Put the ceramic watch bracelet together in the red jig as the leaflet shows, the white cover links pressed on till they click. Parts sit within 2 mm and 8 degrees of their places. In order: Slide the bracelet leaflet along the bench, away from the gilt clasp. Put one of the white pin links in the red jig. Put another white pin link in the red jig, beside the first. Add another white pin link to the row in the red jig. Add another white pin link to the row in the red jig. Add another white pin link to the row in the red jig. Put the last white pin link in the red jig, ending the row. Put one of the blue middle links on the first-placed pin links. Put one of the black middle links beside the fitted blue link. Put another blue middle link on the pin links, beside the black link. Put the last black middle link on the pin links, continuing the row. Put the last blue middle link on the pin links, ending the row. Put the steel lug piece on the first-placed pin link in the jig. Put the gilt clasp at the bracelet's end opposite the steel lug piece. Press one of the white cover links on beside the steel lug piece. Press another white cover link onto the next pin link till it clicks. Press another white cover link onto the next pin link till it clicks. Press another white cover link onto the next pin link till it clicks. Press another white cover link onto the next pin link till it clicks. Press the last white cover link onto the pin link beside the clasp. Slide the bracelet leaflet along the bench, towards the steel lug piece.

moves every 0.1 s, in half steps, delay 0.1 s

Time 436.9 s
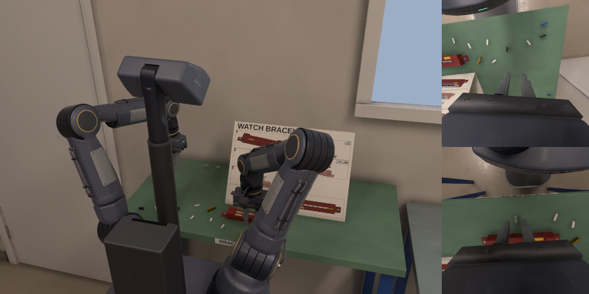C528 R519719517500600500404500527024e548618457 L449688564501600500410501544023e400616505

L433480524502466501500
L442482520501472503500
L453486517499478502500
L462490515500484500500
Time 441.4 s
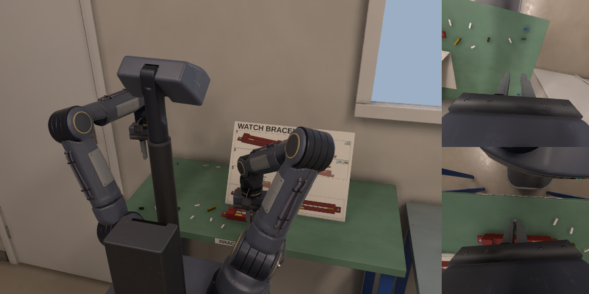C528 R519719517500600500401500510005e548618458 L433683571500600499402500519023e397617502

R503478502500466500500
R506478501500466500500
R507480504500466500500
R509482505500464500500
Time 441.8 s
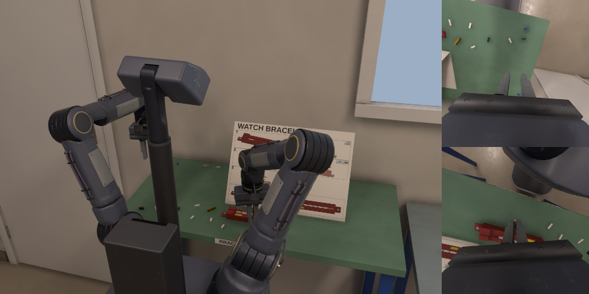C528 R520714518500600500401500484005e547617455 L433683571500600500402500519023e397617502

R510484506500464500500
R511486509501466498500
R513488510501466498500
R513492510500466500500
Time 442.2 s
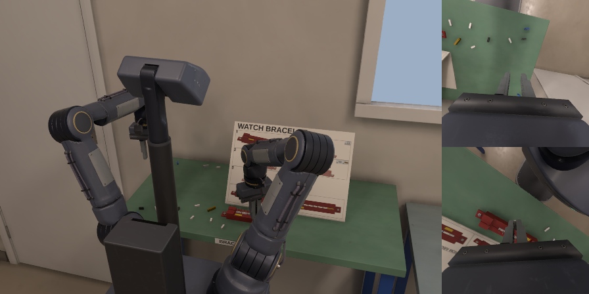C528 R523711520500600500409500459005e547617455 L433683571500600500402500519023e397617502

R515494511500464500500
R516496512500464500500
R516496512500466500500
R516496512500466500500
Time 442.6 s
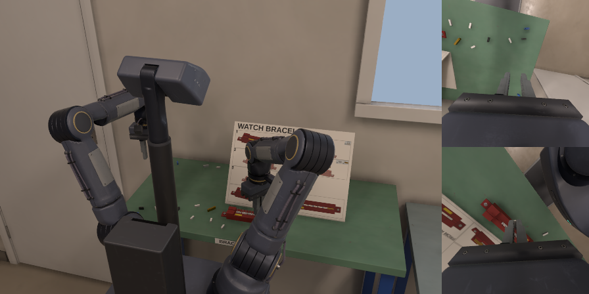C528 R526711523500600500423500436005e548618456 L433683571500600500402500519023e397617502

R516498512501464498500
R516500512501464498500
R514500512500466500500
R515500511500466500500
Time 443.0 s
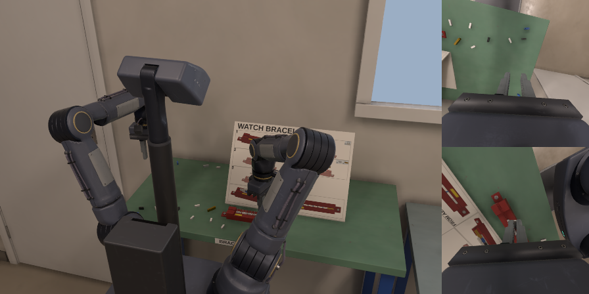C528 R530711526500600500443500418005e549618458 L433683571500600500402500519023e397617502

R515500511500466500500
R515500511502470501500
R511502509500474500500
R510502506501478498500
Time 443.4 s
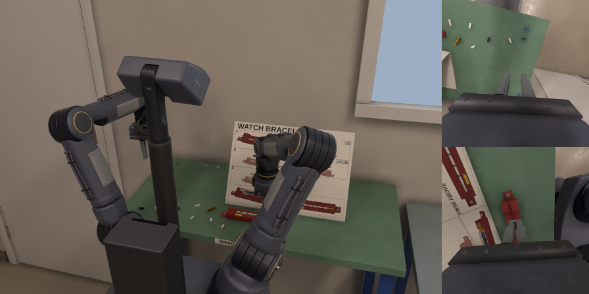C528 R533711529500600500463500407005e550618461 L433683571500600500402500519023e397617502

R509506505501484498500e512506507
R507508504500492500500
R503510502
R500506500
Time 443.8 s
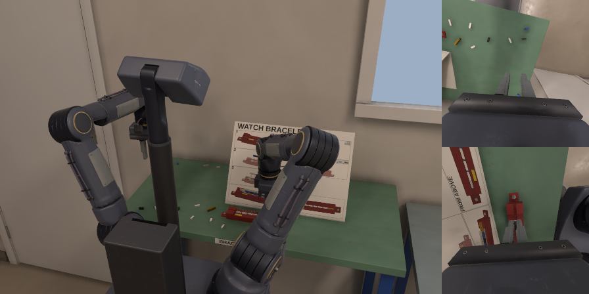C528 R534713530500600500470500405005e552619462 L433683571500600500402500519023e397617502

R499504497
R499500497
hold
hold
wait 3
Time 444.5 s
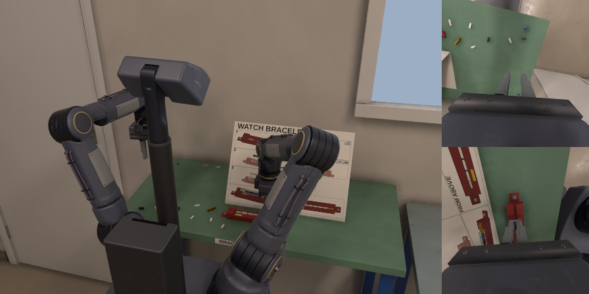C528 R534713530500600500470500405005e552620463 L433683571500600500402500519023e397617502

R498506496498498499500
R499512495497498498500
R500516496493500496500
R499518497490500497500
R499518497492500498500
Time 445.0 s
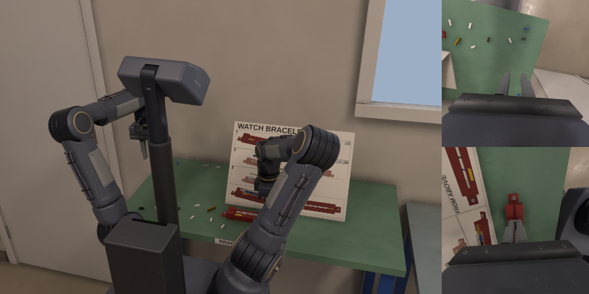C528 R534716530502600496471497404005e554621467 L433683571500600500402500519023e397617502

R499514497
R499510497498500499500
R501506498
R500502500
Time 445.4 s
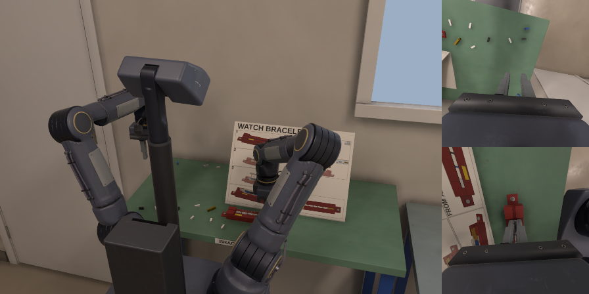C528 R534719530503600493471494405005e555622470 L433683571500600500402500519023e397617502

R498500503
R496502502505500499500
R496502500509500500500
R496502500511500504500
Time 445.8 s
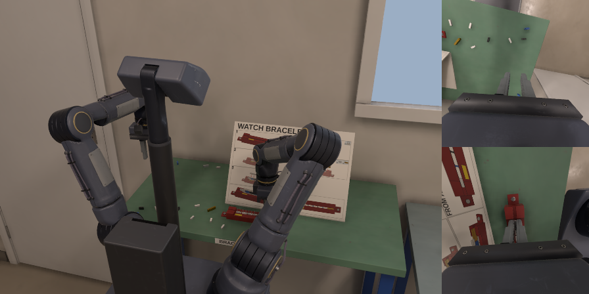C528 R534720530504600495471496404005e555621469 L433683571500600500402500519023e397617502

R497502498510500506500
R499500497
R499500497502500504500
hold
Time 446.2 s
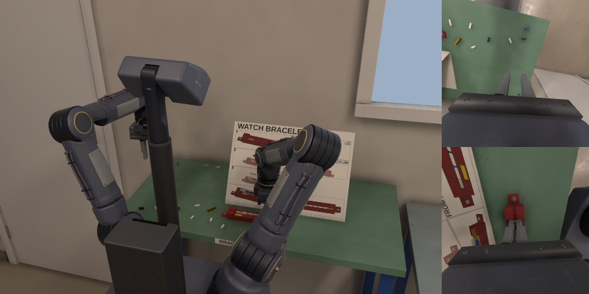C528 R534720530501600500471500404005e554621466 L433683571500600499402500519023e397617502

hold
R499500497500500500518
hold
hold
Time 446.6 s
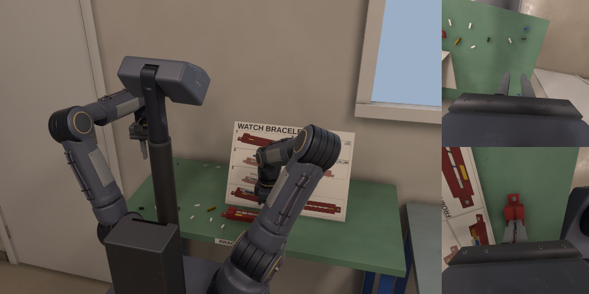C528 R534720530500600500471500404007e554621466 L433683571500600500402500519023e397617502

hold
hold
hold
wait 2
R499484497 L499502495500506500500
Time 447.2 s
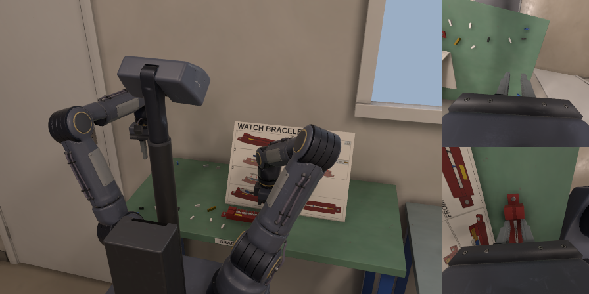C528 R534720530500600500471500404023e554621466 L433683571500600500402500519023e397617502

R501468498500502500500 L497508489500512500500
R504462500500510500500 L493512484502518501500
R509464500500522500500 L490518481500524500500
R521468500500530500500 L489522475501530498500
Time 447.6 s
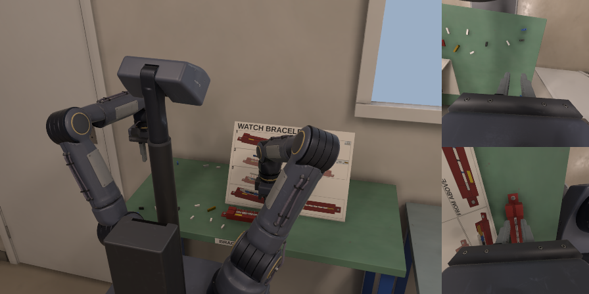C528 R535713530500600500463500407023e552619462 L431686568500600500405500532023e395617500

R529470502500534500500 L487524474501534498500
R531474502500536500500 L486524471500534500500
R535474504500536500500 L486524471499534502500
R536476502500538500500 L485526473500536500500
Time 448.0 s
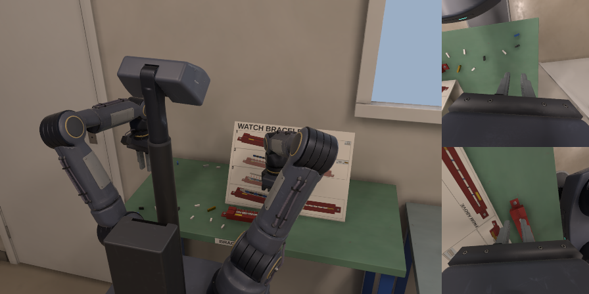C528 R542707531500600500440500420023e551619459 L429691563500600500416500555023e392618495

R535478504501536498500 L487524474500536500500
R536478505501536498500 L488526472500536500500
R537478503500536500500 L486526471500534500500
R536478502500536500500 L487526474500534500500
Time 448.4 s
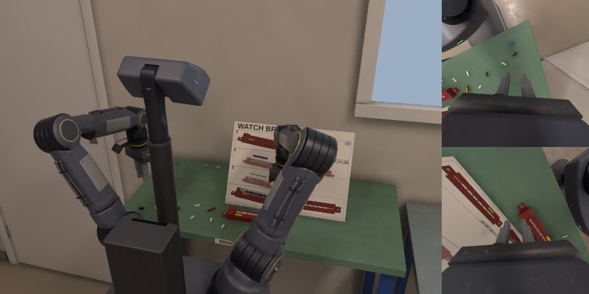C528 R550703532500600500420500439023e550619458 L426697557500600500434500575023e390618491

R537480503500536500500 L487524474500534500500
R537480503500536500500 L487526474500536500500
R537480503500536500500 L487526474500536500500
R537480503500536500500 L489528475500536500500
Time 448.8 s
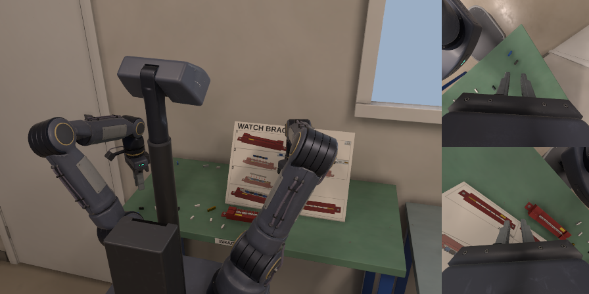C528 R558698533500600500407500463023e550619458 L423703552500600500456500590023e388619487

R537480503500536500500 L489530475500534500500
R537480503500536500500 L490530478500534500500
R536480505501536498500 L490530478502534501500
R537480503501536498500 L490530481502534501500
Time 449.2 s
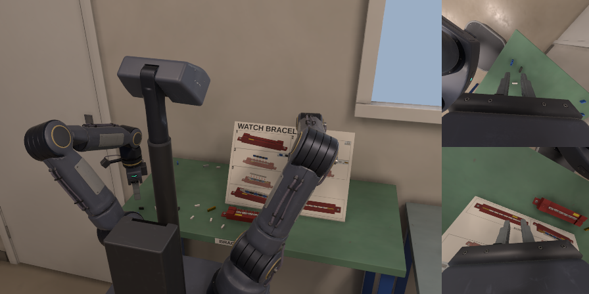C528 R566694534500600500401500490023e551619459 L421710547500600500481500598023e387620485

R537480503500534500500 L493528484500532500500
R537480503500536500500 L495526488500528500500
R536480505500536500500 L496524491500522500500
R537480503500536500500 L497522494500514500500
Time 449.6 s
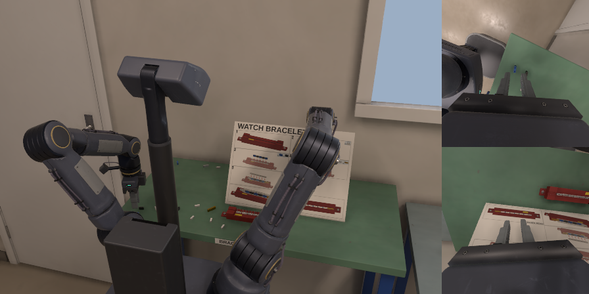C528 R574690535500600500401500517023e553620461 L420716545500600500502500600023e387620485

R537480503500536500500 L498520496500508500500
R536482502500534500500 L498514499
R533482503500532500500 L499508497
R529484502500528500500
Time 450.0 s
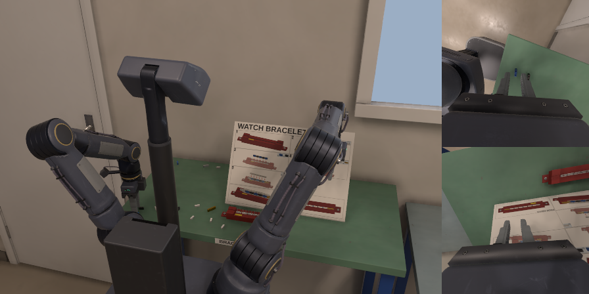C528 R582686536499600500409499542023e555621463 L420719545500600500506500600023e388619487

R524486502501522498500 L498500499
R521488500499516497500
R516490500498510499500
R513492501500504500500
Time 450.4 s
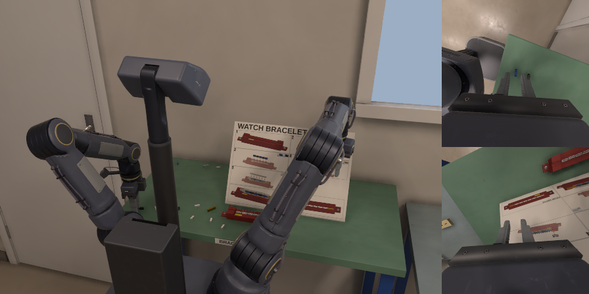C528 R587684537500600500415500553023e556621465 L420720545500600500506500600023e388619487

R509494500
R504496498
hold
hold
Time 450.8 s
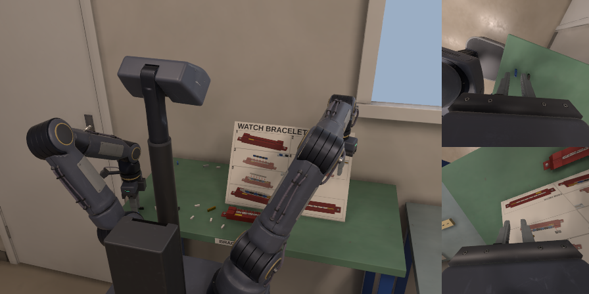C528 R588683537500600500415500553023e556622466 L420720545500600500506500600023e388619487

hold
hold
hold
hold
hold
L498500499
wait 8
L499506497
L499514497
L498518499
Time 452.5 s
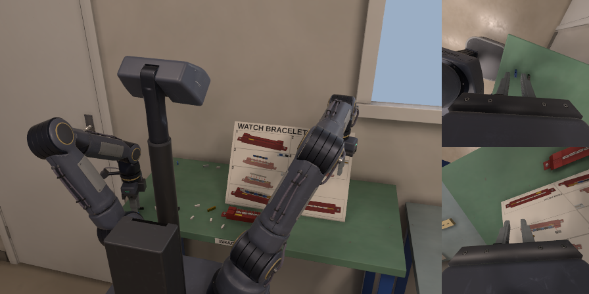C528 R588683537500600500415500553023e556622466 L420721545500600500506500600023e389619488

L500516500
L499512497
L499506497
hold
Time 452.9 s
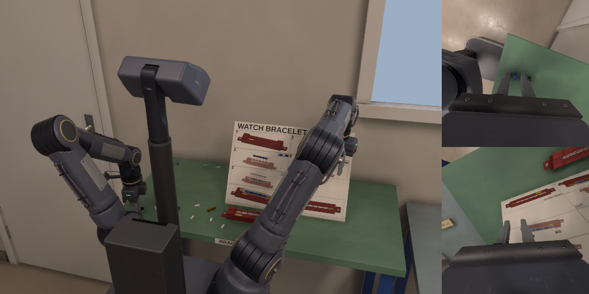C528 R588683537500600500415500553023e556622466 L420724545500600500506500600023e390618490

L498500499
L498500499501500498477
hold
hold
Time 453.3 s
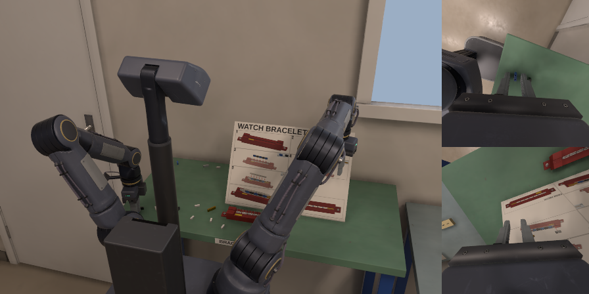C528 R588683537500600500415500553023e556622466 L420724545500600500506500600023e390618490

hold
hold
hold
hold
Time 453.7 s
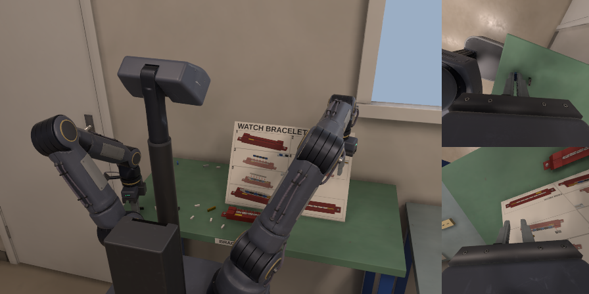C528 R588683537500600500415500553023e556622466 L420724545500600500506500600005e390618490

hold
L501484498
L504466498
L518450496500502500500
L538446494500506500500
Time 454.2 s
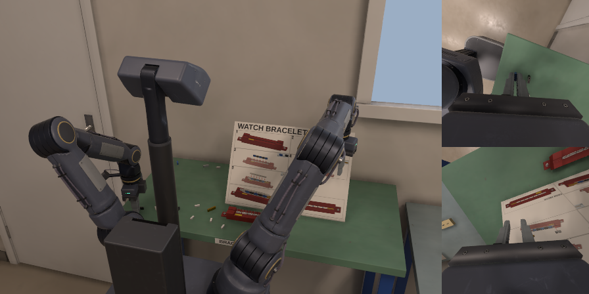C528 R588683537500600500415500553023e556622466 L420720545500600500506499600005e387619486

L567454492500506500500
L589468489500508500500
L601482488498508499500
L605492489498508499500
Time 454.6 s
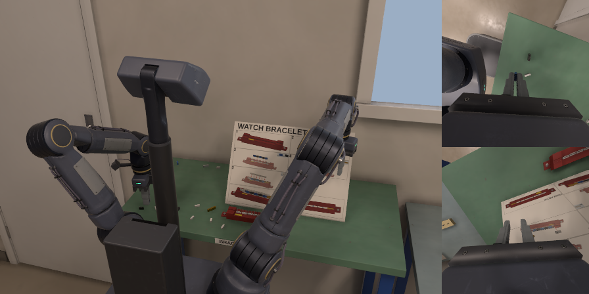C528 R588683537500600500415500553023e556622466 L436711543500600501511499599005e390619492

L605498489498508499500
L605500486501508498500
L604500488501506498500
L604500488499506497500
